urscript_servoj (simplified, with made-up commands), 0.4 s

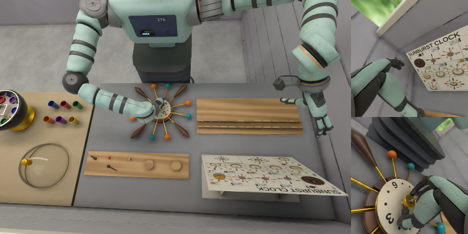R joints 83 32 -88 91 139 -78 -68, 367 0 777, 0 0 -100, -89 45 0, 18, tips 13 18 90, 14 60 90, 5 38 53. L joints 138 98 -119 97 -124 86 -144, 531 478 1101, 0 0 -100, -80 -61 0, 81, tips 13 28 92, 18 -107 92, 4 -108 93. Torso joints 198. Base. Camera 731 146 1619, -35 -7 -93, -4 100 -6
right: servoj([1.4570, 0.5580, -1.5335, 1.5879, 2.4227, -1.3628, -1.1799])
right: rq_move(197)
right: set_thumb([0.013, 0.018, 0.090])
right: set_index([0.014, 0.060, 0.090])
right: set_middle([0.005, 0.038, 0.053])
left: servoj([2.4169, 1.7129, -2.0849, 1.6871, -2.1655, 1.5065, -2.5187])
left: rq_move(0)
left: set_thumb([0.013, 0.028, 0.092])
left: set_index([0.018, -0.107, 0.092])
left: set_middle([0.004, -0.108, 0.093])
set_torso([0.198])
set_base([0.000, 0.000, 0.0000])

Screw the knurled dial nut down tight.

right: servoj([1.5695, 0.3024, -1.6017, 1.4013, 2.5957, -1.9598, -1.6116])
right: rq_move(194)
right: set_index([0.013, 0.062, 0.091])
right: set_middle([0.005, 0.037, 0.060])
left: servoj([2.4198, 1.7138, -2.0843, 1.6893, -2.1671, 1.5102, -2.5191])
left: set_thumb([0.013, 0.029, 0.092])
set_base([0.000, 0.000, -0.0002])
